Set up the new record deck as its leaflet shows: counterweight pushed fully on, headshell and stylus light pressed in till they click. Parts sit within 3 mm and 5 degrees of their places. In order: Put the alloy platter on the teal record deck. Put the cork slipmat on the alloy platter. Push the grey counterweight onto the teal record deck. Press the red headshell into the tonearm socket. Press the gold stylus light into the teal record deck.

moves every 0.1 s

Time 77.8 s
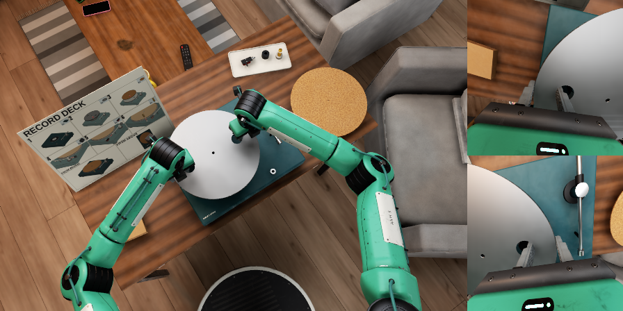C573 R520779353499600501585500553043e600735305 L465779318501600500583499555043e417737238

R514511505 L515511505
R505514501 L507515501
R500511498 L502512499501502500500
R499506498 L500506498
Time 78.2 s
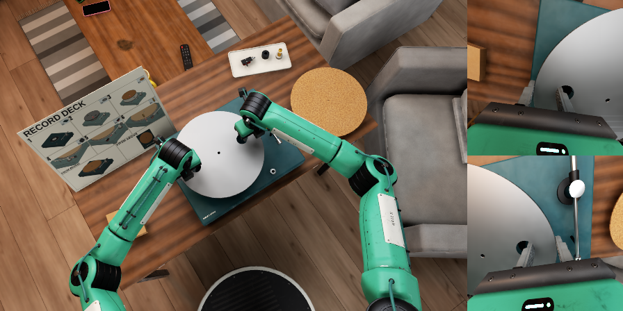C573 R523785355500600501585499553043e602736304 L468786320501600500583499556043e421740239

R499501497 L500501498
hold
L500496498
R498496498
R498497498
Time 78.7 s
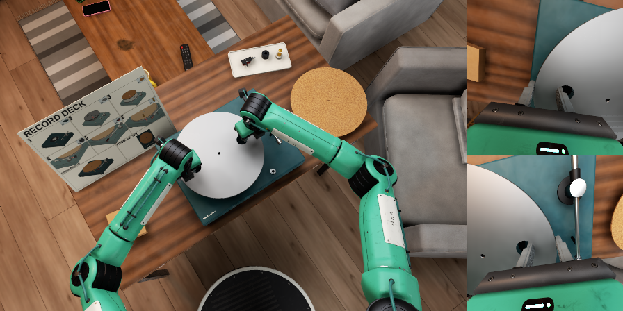C573 R523786355500600501585500553043e603737304 L468787320501600501583499555043e421740239

R498499498499499500500 L499498498
R498501497 L499500497500502500500
R498502497499499500500 L499501497
R498502498 L499502498
